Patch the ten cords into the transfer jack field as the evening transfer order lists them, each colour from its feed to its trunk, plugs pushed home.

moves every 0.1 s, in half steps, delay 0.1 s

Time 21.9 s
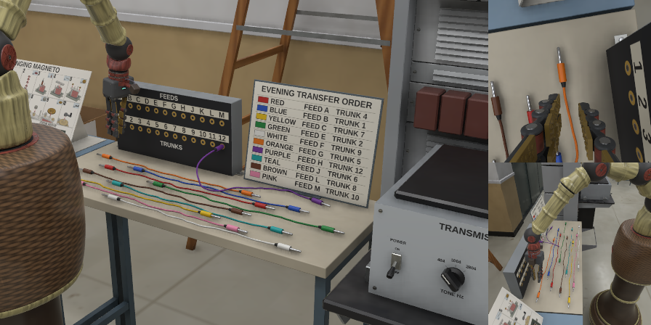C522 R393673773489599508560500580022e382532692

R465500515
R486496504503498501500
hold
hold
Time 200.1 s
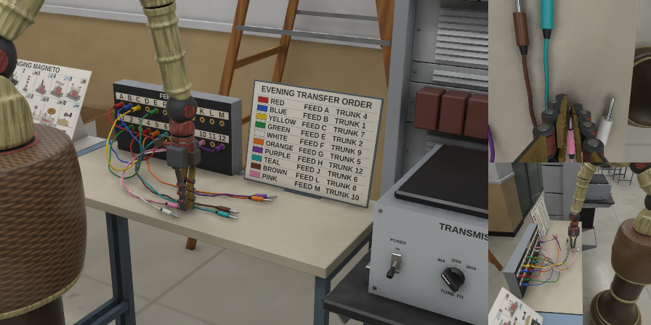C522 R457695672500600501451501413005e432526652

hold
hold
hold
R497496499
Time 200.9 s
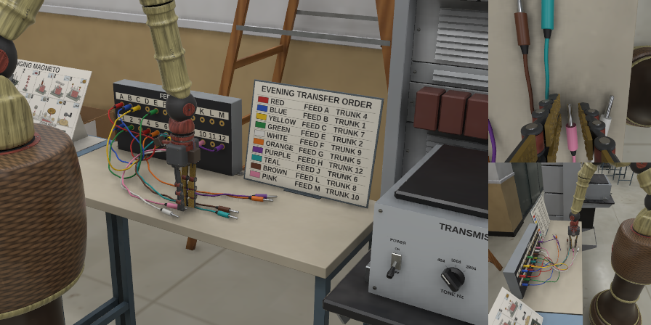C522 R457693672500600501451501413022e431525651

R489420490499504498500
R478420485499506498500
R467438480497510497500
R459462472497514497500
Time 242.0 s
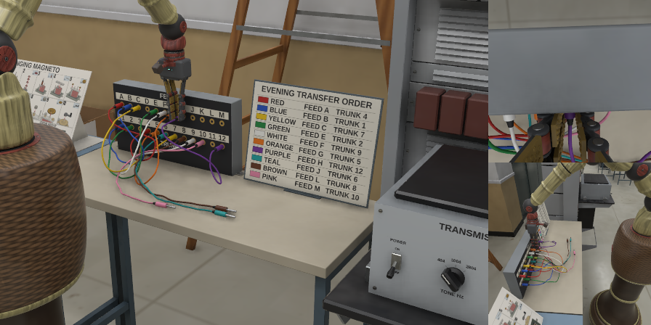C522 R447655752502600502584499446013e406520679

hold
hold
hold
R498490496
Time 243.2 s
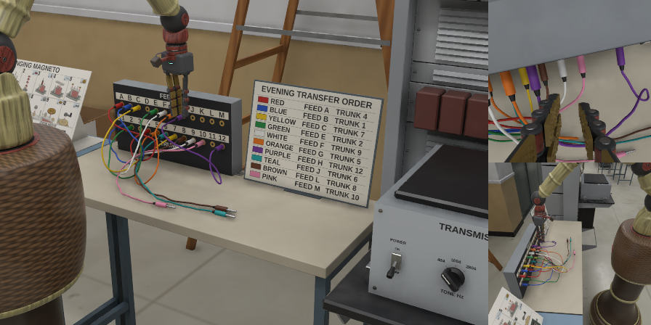C522 R452647736503600502571500430023e407509668

R543518398498554501500
R543528398498554501500
R543536398500554500500
R543538400499554498500
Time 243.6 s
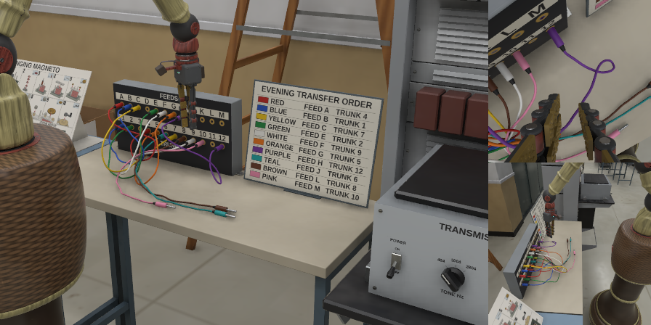C522 R461651716503600501541500409023e412506659

R543540398499554498500
R543538400499554498500
R543538398500554500500
R543538400499554498500
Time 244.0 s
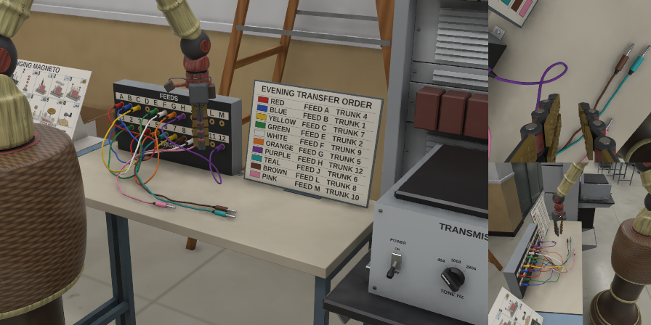C522 R469660696503600501503501400023e420507652

R543540398497554499500
R542540401497550499500
R541536405499544498500
R534530419499532498500
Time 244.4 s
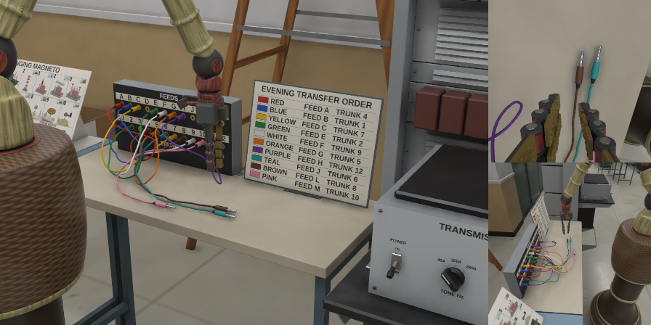C522 R478668676503600499466500406023e429511644

R524522441499520498500
R514510468
R503502488499502498500
R497498497
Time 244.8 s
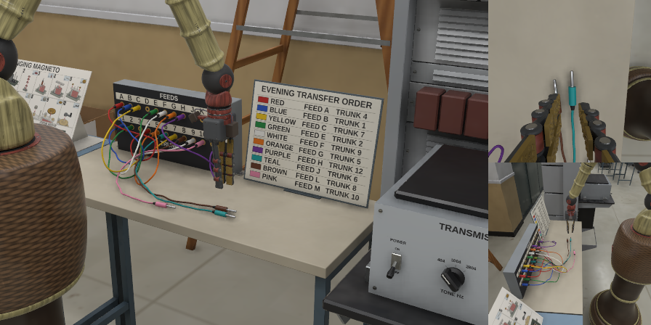C522 R484674663503600499451501413023e435514638

hold
hold
hold
hold
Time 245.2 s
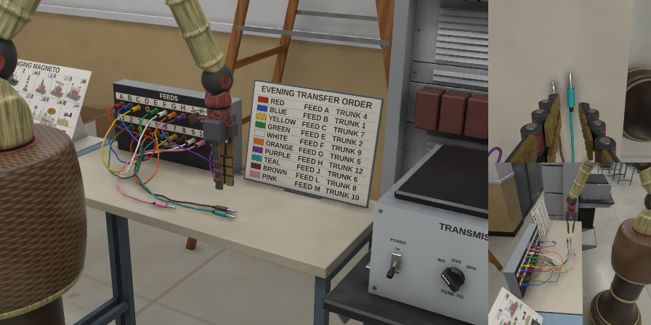C522 R484674663504600499451501413023e435514638

hold
R495496502
hold
hold
hold
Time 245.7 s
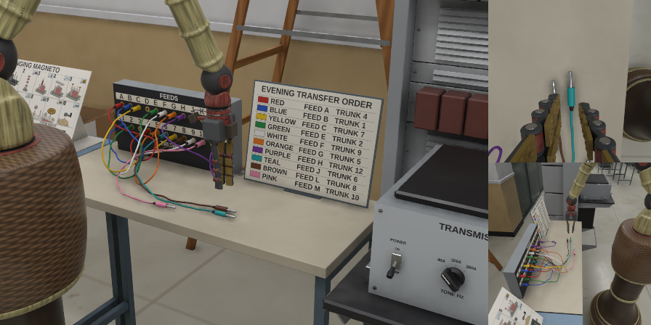C522 R484674663504600499451501413023e435514638

R496506500500500500496
R491520500
R486542502500502500500
R482556504
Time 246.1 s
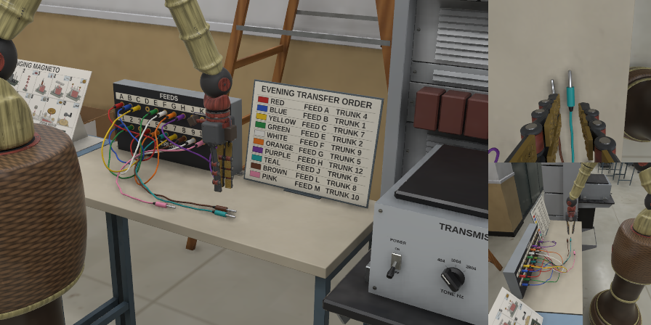C522 R483677663504600498451500413023e435516639

R482564504
R486562504
R489552500
R496540500
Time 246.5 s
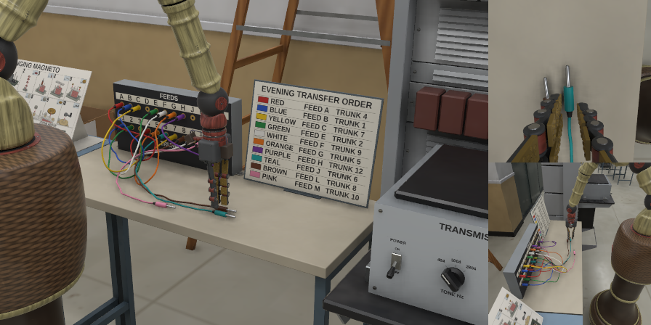C522 R480690664503600498450500413019e439525643

R499524498
R499512498
hold
hold
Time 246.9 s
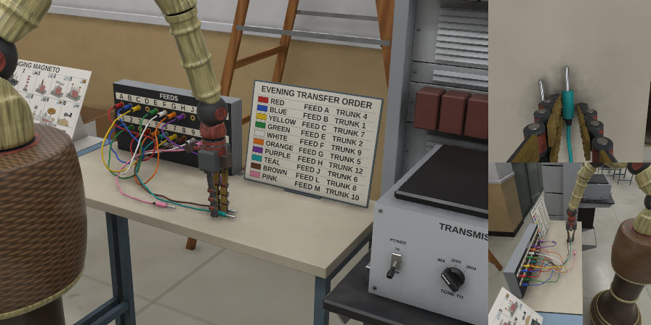C522 R480696664503600498450500413019e441530644

hold
R497498499500500500481
R497500499
hold
R498498501
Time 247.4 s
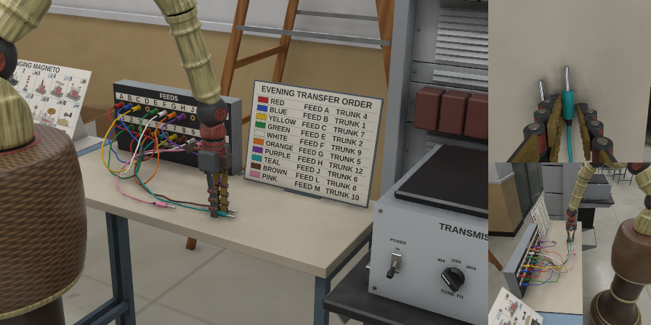C522 R480696664503600499450500413019e441531644

hold
hold
hold
hold
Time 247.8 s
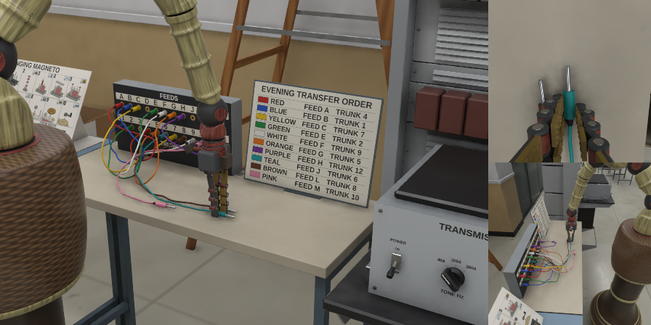C522 R480696664503600498450500413013e441531644

R497490499
R497480499
R495454504500498500500
R491428510500492500500
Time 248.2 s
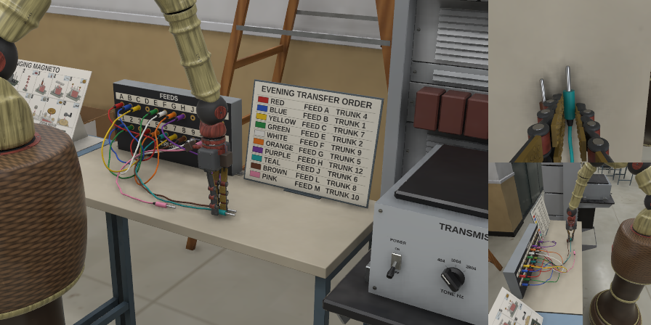C522 R480694664504600499450501413013e441530644

R486404523500484500500
R480396535498478501500
R475408548498468501500
R469428559499458503500
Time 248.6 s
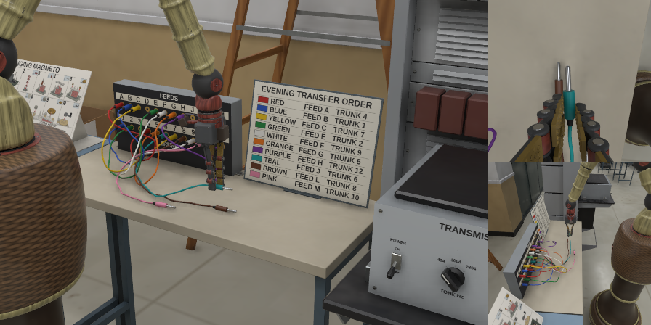C522 R477675669504600499461501408013e433516643

R464448573499450503500
R462456578501446502500
R460462579501446502500
R460460579501446502500
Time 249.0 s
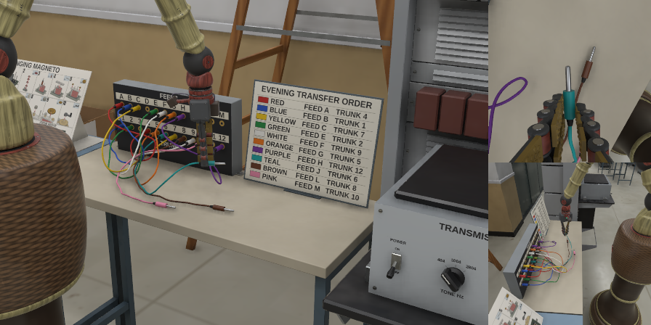C522 R471665684504600499495500400013e424509647

R462460578501446502500
R461460576501444502500
R462460578503444501500
R462460578502446499500
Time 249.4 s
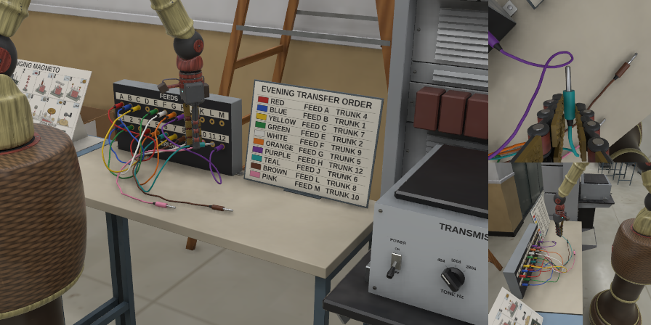C522 R463658701504600500534499406013e416506653

R461462576500446500500
R464462577501446502500
R463466580501448502500
R462474578501450502500
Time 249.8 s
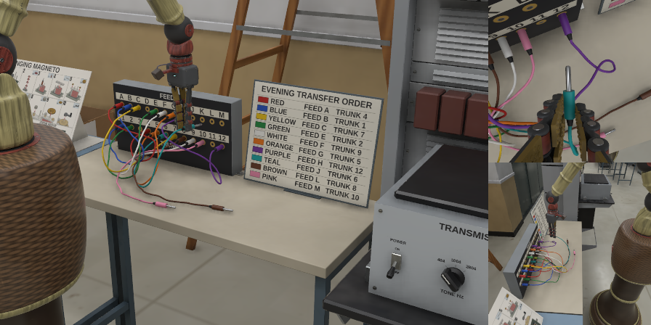C522 R456650717503600501567499425013e410504659

R464488577503460501500
R469504575503472501500
R482520558502486499500
R494528542502494499500
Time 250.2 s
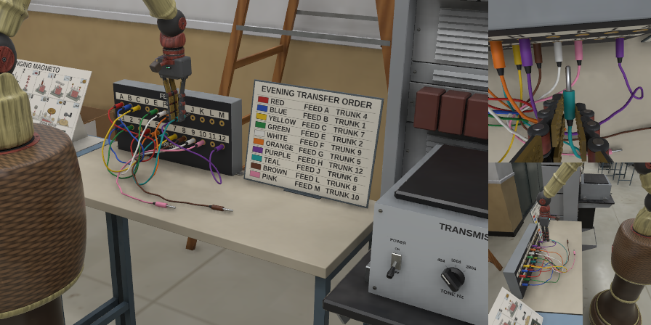C522 R449650733503600502583499445013e406507666

R503526523
R507516510
R505504502
R501498497
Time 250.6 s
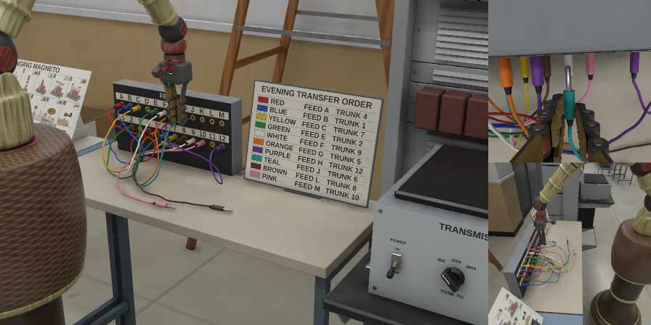C522 R449655739503600503584499446013e406513671

hold
hold
hold
hold
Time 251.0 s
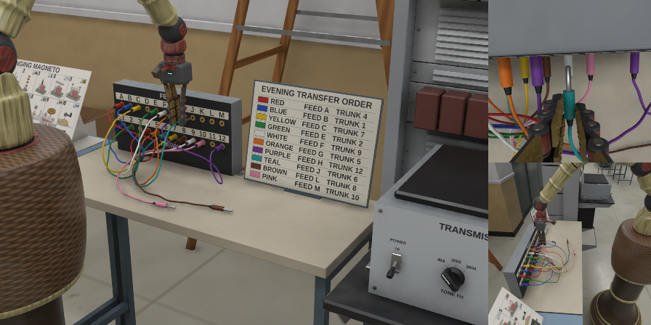C522 R449655739503600503584499446013e406513671

hold
R502496495
hold
R502496495
hold
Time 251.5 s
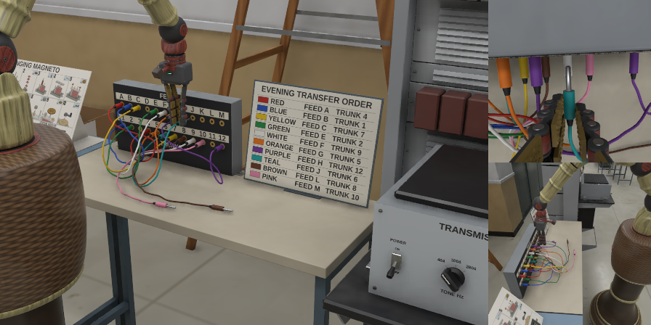C522 R450655739503600503584499446013e407513671

hold
hold
R500496500499498503500
R503496503
R507498510
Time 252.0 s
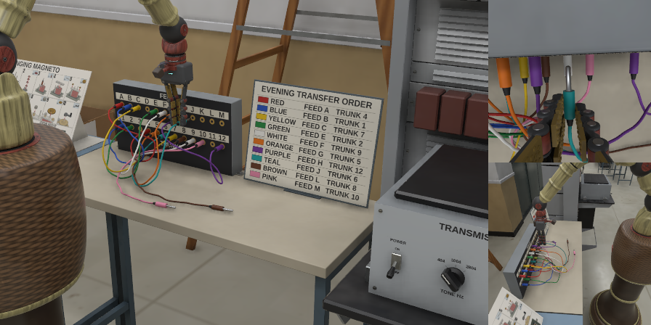C522 R450655739502600503584500446013e407513671

R511498515
R513496519
R515496520
R517492523
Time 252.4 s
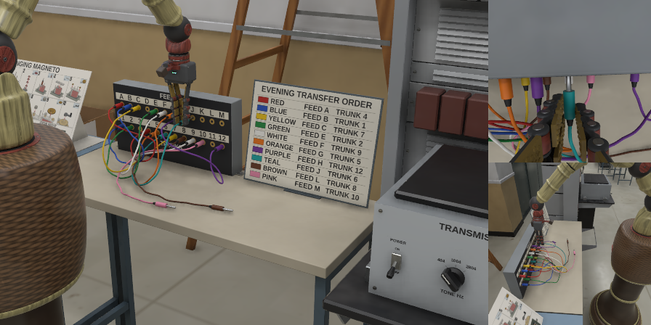C522 R452655742501600502584500446013e408516673

R518494525502500499500
R518492527
R519492529
R519490529505500496500
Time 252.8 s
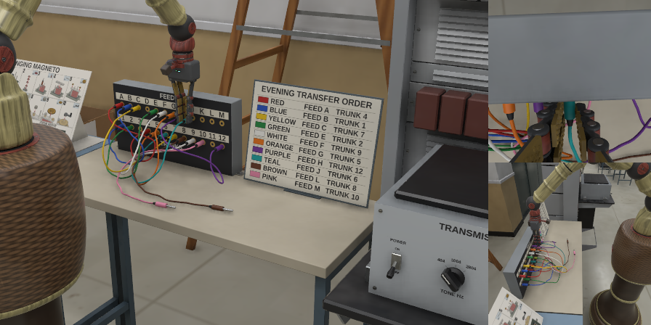C522 R454655746501600501584500446013e410520675

R517490523
R509490511
R507492506505500498500
R503494501
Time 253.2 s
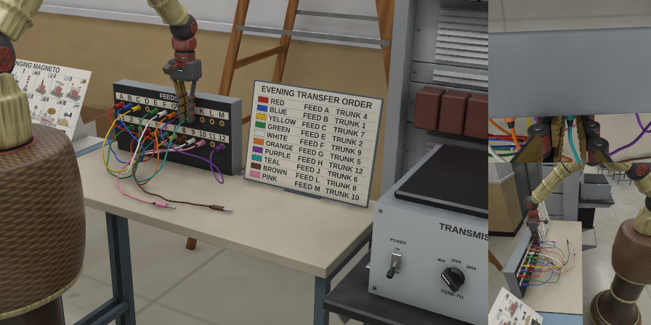C522 R455655748501600501584499446013e410522677

R499496494504500498500
R498496495502500499500
hold
hold
